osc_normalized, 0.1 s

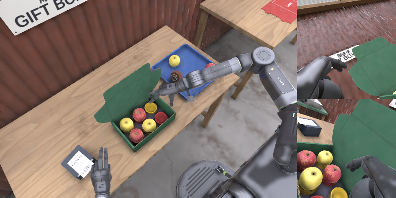R 543 60 959, 7 29 -96, 69 67 25, 96, tips 15 -10 124, 24 102 125, 6 103 125, -10 40 66, -22 39 59. L 480 439 970, 78 -51 -37, -31 21 -93, 96, tips 15 12 123, 24 -105 124, 6 -106 125, -10 -40 67, -21 -39 60. Camera 177 418 1855, 41 -31 -86, -64 -77 -2

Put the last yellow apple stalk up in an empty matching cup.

[0.046, -0.145, -0.003, -0.034, -0.016, -0.033, -1.00, 0.000, 0.000, 0.000, 0.000, 0.000, 0.000, 0.000, 0.000, 0.000, 0.000, 0.000, 0.000, 0.000, 0.000, 0.000, 0.000, 0.000, 0.000, 0.000, 0.000, 0.000, -1.00, 0.000, 0.000, 0.000, 0.000, 0.000, 0.000, 0.000, 0.000, 0.000, 0.000, 0.000, 0.000, 0.000, 0.000, 0.000]
